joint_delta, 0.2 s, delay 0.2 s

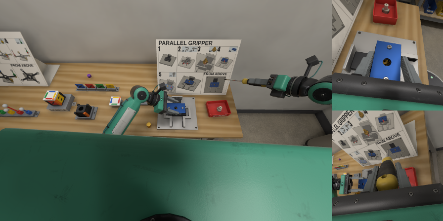R joints 89 93 -106 128 85 -25 -147, 495 -350 240, 60 51 -62, 17 -84 -52, 33. L joints 7 12 -28 112 58 -77 129, 443 -29 77, 4 -82 -58, -100 -5 0, 57. Torso joints 707. Base. Head 4 63. Camera 117 1 677, 45 3 -89, 6 -100 0

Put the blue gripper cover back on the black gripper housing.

R500501500500500501499468 L504490493479492511491490 B500500500 E499499
